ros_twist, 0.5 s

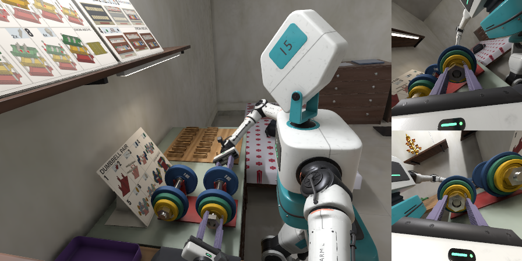R 367 -91 99, -1 100 0, 85 1 -53, 57. L 362 187 101, 2 -100 0, -85 -1 -53, 44. Base. Camera 220 764 695, 26 -88 -40, -97 -24 -10

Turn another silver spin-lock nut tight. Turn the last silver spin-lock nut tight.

right_twist: {linear: {x: 0.000, y: 0.000, z: -0.001}, angular: {x: 0.02, y: -1.85, z: -0.01}}
right_gripper: {position: 0.057}
left_twist: {linear: {x: 0.000, y: 0.001, z: 0.000}, angular: {x: -0.03, y: 1.85, z: 0.01}}
left_gripper: {position: 0.056}
cmd_vel: {linear: {x: 0.000, y: 0.000}, angular: {z: 0.000}}
